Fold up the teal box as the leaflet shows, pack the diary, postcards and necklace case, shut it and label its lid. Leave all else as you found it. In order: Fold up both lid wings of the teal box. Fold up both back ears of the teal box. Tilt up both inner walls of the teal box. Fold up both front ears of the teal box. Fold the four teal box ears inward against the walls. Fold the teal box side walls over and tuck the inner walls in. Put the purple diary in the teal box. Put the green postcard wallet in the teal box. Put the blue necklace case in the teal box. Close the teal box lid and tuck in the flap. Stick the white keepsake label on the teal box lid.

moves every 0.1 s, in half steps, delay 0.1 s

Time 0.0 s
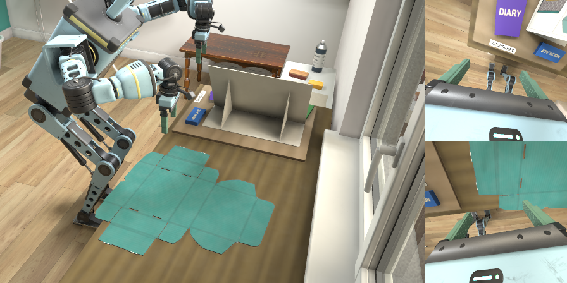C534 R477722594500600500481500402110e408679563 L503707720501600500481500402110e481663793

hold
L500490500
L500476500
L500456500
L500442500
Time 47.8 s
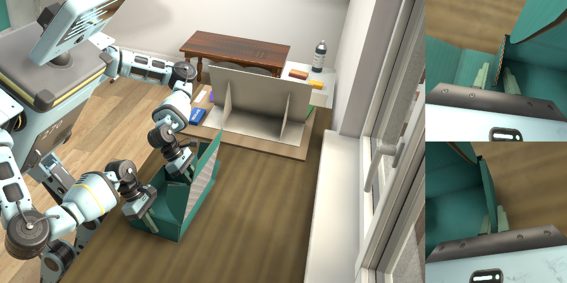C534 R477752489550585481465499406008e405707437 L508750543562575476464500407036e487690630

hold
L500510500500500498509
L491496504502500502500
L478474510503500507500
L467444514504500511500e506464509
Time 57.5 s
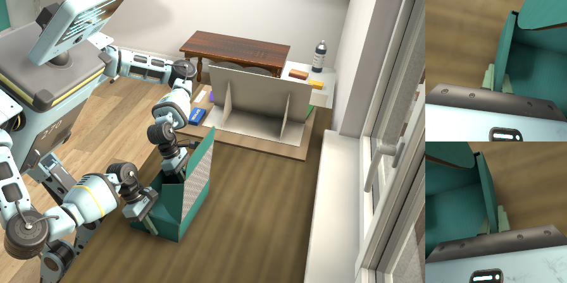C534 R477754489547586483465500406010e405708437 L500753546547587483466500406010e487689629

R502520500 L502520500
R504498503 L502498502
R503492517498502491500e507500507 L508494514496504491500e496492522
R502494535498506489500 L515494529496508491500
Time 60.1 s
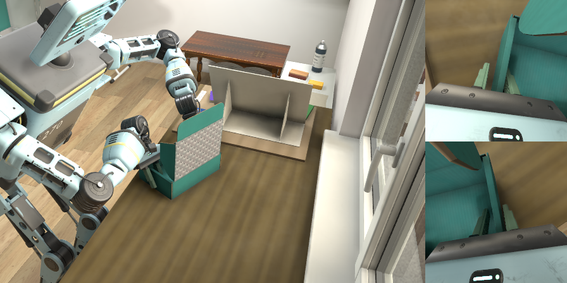C534 R473753543540585466435500424029e432717488 L514752589540585465434500425030e466677674

R489460506505500507500e530444490 L491454513505500507500
R479436514510500512500e536428491 L480428521512498512500
R469426523515500517500e534426494 L470416529517498519500
R464428509515500519500e525436484 L477410536515498519500
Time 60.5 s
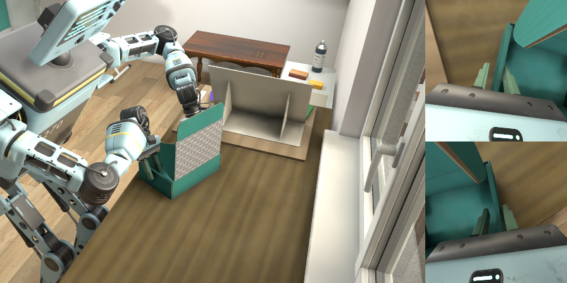C534 R469743546535589470435500424029e437707487 L511741593534589471435500424030e464673677

R461438489513500517500e515446466 L495406540512496514500
R464466454508500510500e504448436 L515410541506492509500
R467488425e496434414 L530410544501488504500
R468500410e487426406 L537412544500488502500
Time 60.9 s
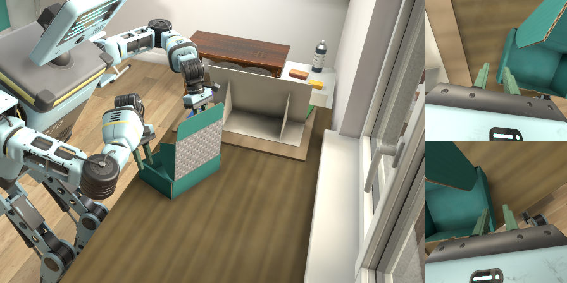C534 R462732540527594478435501424029e441694479 L511721601527594478438499421030e460667680

R468500410e477424404 L537412544500488502500
R466500410e469424409 L538412546500488502500
R467500414e461450417 L538414546500488502500
R475500430e461480436 L538416548500488502500
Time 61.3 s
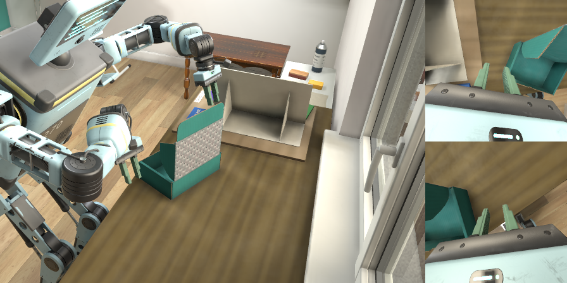C534 R454732521527594478435501424029e436678458 L519702611527594479445498416030e457663682

R481502450e468496453 L537418552500488502500
R491500474 L539426560500486502500
L541436571500486500500
L542450581500486500500
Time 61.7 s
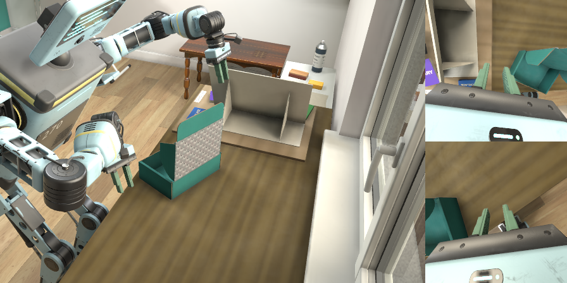C534 R451732512526594478435501424029e429675447 L527684623528594481454496411030e458660681

L542462589502486502500
L539476593502488502500
L537490597502488502500
L534502600502486502500
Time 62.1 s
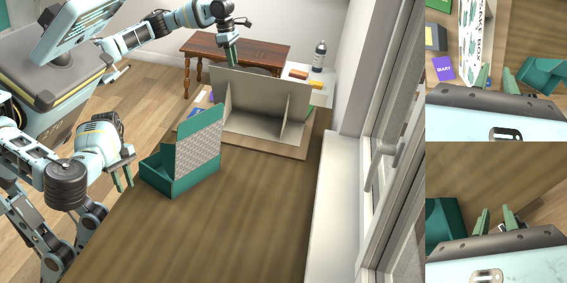C534 R451732512526594478435500424029e429675448 L536677643528595484462495407030e458658681

L528514599502486502540e495498503
L522530598504486503540
L517540595504488503540
L509556589504488503540
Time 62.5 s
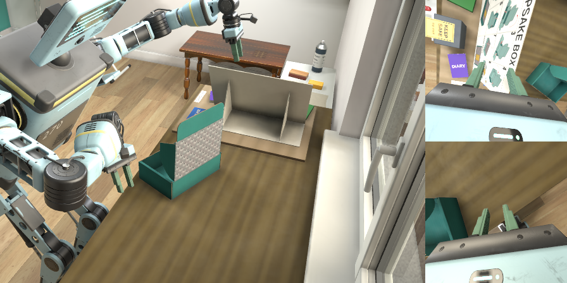C534 R451732512526594478435500424029e429675448 L541681664527596488472495404057e457659682

L504566584504488503540
L498572577504488503531
L494576572504488503500
L493578570503490505500
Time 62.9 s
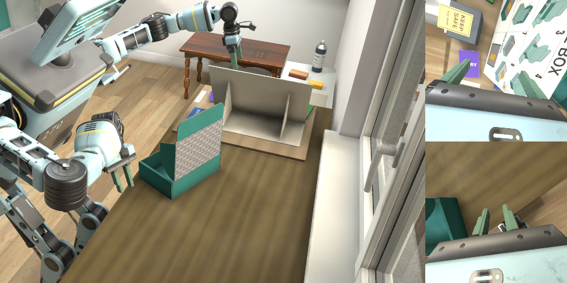C534 R451732512526594478435500424029e429675448 L542696682525596492481497402110e455663684

L493578570503490505500
L495578570504488503500
L492578572504488503500
L493580568504490503500
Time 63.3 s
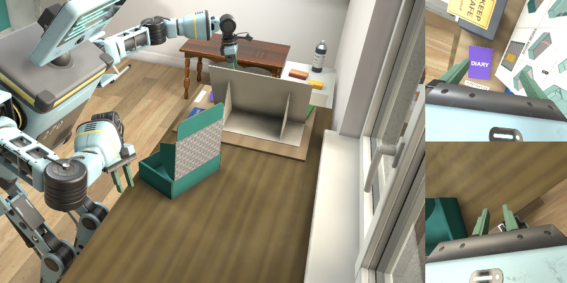C534 R451732512526594478435500424029e429675448 L541713697523597496489498401110e453667685

L495584560503490505500e516508491
L496580542
L500568522
L498570510
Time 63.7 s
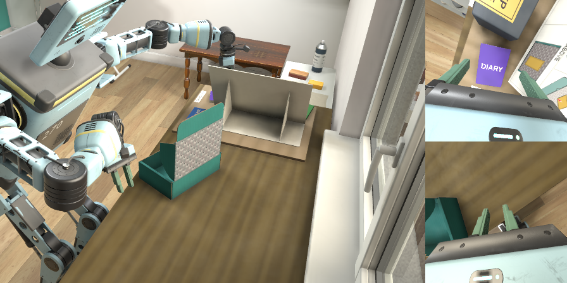C534 R451732512526594478435500424029e429675448 L540730708520598499494500400110e456669684

L500568502
L500556500
L500538500
L500520500
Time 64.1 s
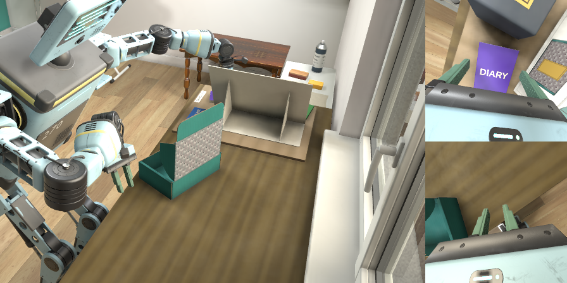C534 R451732512526594478435500424029e429675448 L540743709521598499494500400110e458674682

hold
hold
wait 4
L498498500
hold
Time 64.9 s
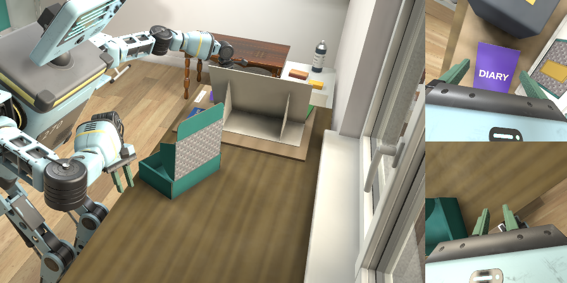C534 R451732512526594478435500424029e429675448 L540745709521598499494500400110e459675681

hold
hold
L498508498500498500500
L494514499
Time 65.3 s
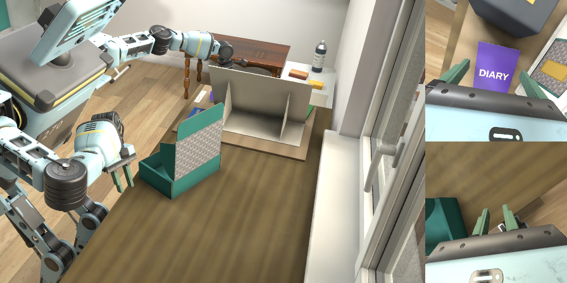C534 R451732512526594478435500424029e429675448 L539745709521598499495500400110e458675682

L494522501
L498528500
L500526498
L500518500
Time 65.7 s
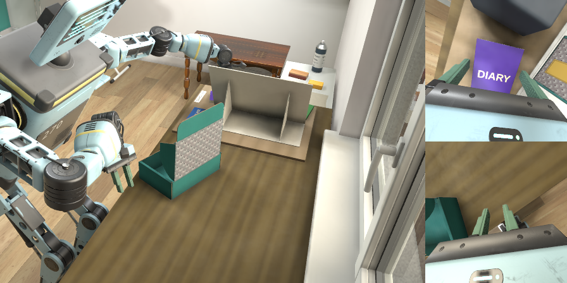C534 R451732512526594478435500424029e429675448 L539750709521598499495500400110e458676682

hold
L500502500
hold
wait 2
L500500500500500500480
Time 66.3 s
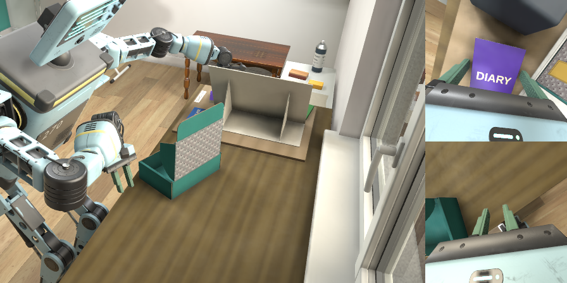C534 R451732512526594478435500424029e429675448 L539752709521598499495500400110e459677681

hold
hold
hold
L500486500
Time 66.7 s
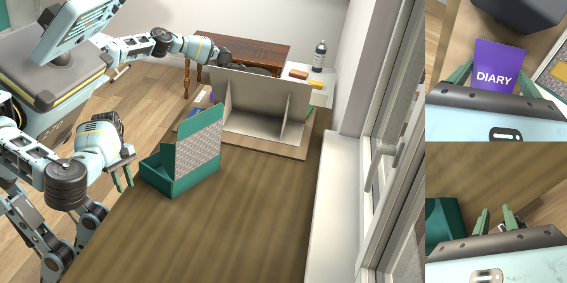C534 R451732512526594478435500424029e429675448 L539752709521598499495500400094e459677681

L500462500
L500434500
L500410498
L501398486498498502500
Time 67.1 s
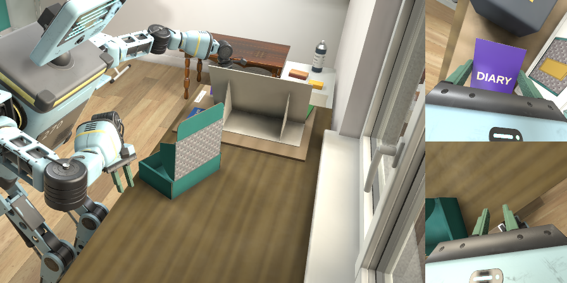C534 R451732512526594478435500424029e429675448 L539742709521598499495500400094e457674683

L500400469495498503500
L500406455491498506500
Re500500500 L501412443488496508500e507472495
L500414435488496508500
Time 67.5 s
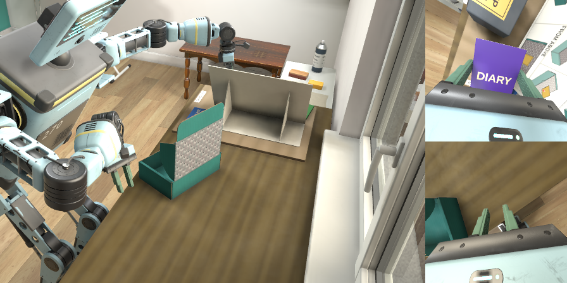C534 R451732512526594478435500424029e429675448 L538721702518598494497495400094e454669685

L501412433488496508500
L500416435488496508500
L500416435486496508500
L500416435486496510500
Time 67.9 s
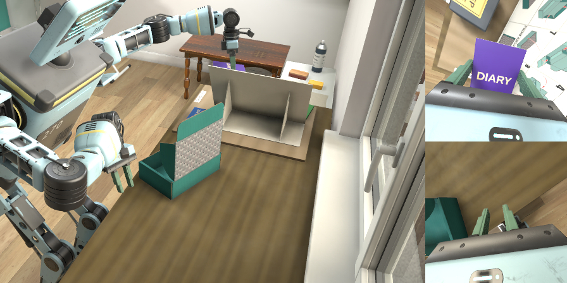C534 R451732512526594478435500424029e429675448 L538702688513598487501486401094e457664683

L499416433488496510500
L495418428488496508500
L490422425486496508500
L482430423486494510500e509472485
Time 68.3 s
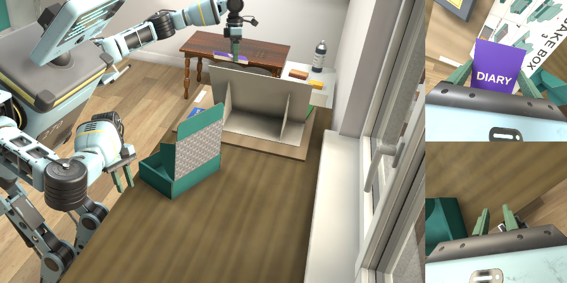C534 R451732512526594478435500424029e429675448 L537684673507597477505477403094e462658678

L475438416484494511500e504476491
L465450414488490508500e493490505
L458464413499484504500e485500515
L451480415510476502500e478506520
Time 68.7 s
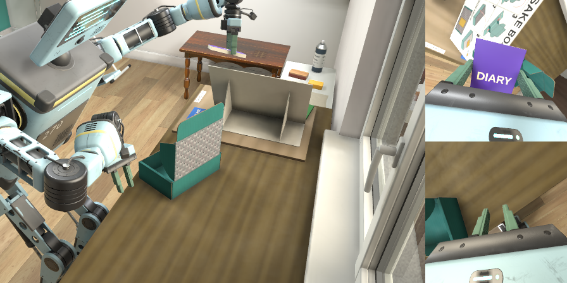C534 R451732512526594478435500424029e429675448 L531672655503595470513470406094e462654677

L445494416514472501500e480508519
L440508421514472501500e481506517
L437520425512474500500e485508513
R500500500 L434528428512476500500
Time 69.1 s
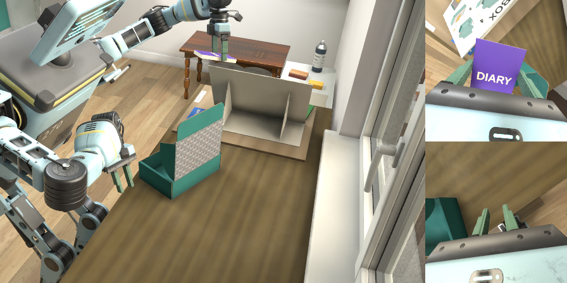C534 R451732512526594478435500424029e429675448 L519671637508598481532480408094e458655681

L434534430514476501500
L432536430514476501500
L434538430512478500500
L438542431512478500500
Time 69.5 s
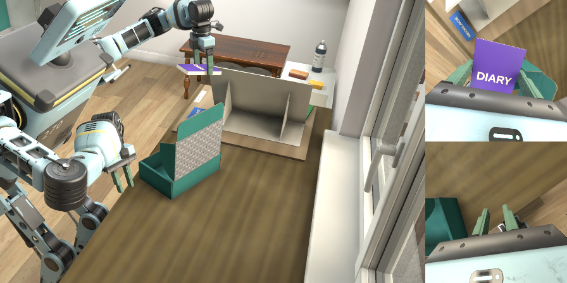C534 R451732512526594478435500424029e429675448 L504678622510599493549489413094e457656681

L442548428514476501500e527482475
L450556429512476500500e533478466
L459562429508480500500
L468568431506486499500
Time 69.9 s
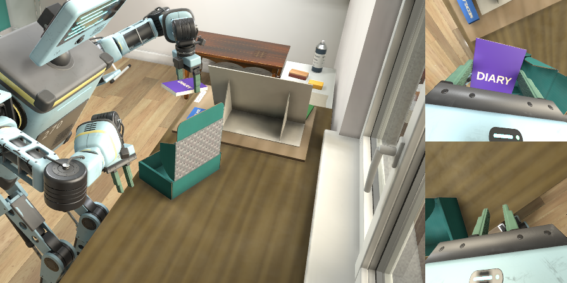C534 R451732512526594478435500424029e429675448 L493689607511599505563497422094e462653676

L478574433507488497500
L486578436505490497500
L491582439503490496500
L497582440503490496500e545510433
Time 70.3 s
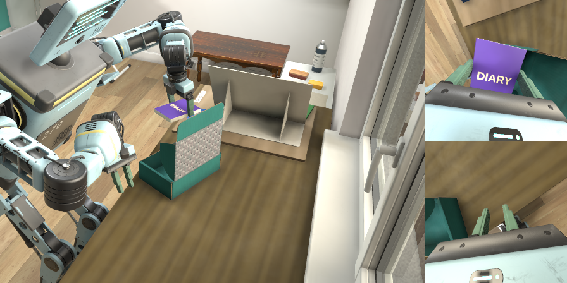C534 R451732512526594478435500424029e429675448 L488706592512599511570499428094e473653664

L499584441505490497500e545510423
L507580440505492497500
L522574439502494498500
L533562445500496500500
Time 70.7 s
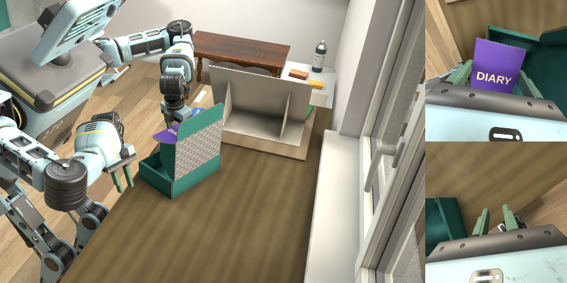C534 R451732512526594478435500424029e429675448 L489724579514598516575500433094e483656648

L536542458
L527522475
L514508488
hold
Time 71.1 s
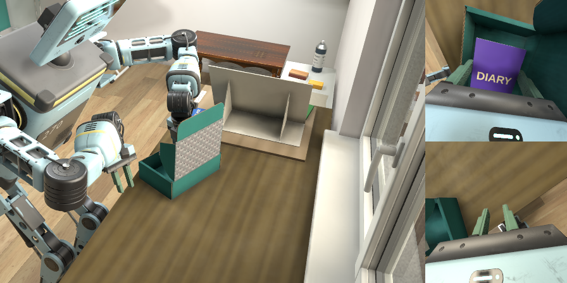C534 R451732512526594478435500424029e429675448 L496732571513598516576500435094e487661637

hold
hold
hold
L497514495
L496532491500502500500
